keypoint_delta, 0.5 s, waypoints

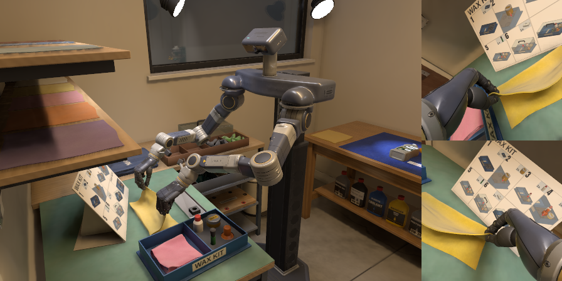R -331 684 1223, -4 98 -19, -83 -14 -53, 0, tips 16 39 126, 24 50 126, 9 52 127, -10 43 56, -22 42 51. L -205 682 1017, -16 99 1, 87 14 47, 0, tips 15 -37 125, 25 -49 125, 8 -49 126, -10 -43 56, -22 -42 51. Base. Camera 1576, -1 35 94, 100 3 0

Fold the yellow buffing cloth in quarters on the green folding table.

R467470481514499508514502507t501520493i497492497m497489495r500500500l500500500 L466470480515501508515503508t501481493i496509496m498508495r500500500l501501501 B500500500
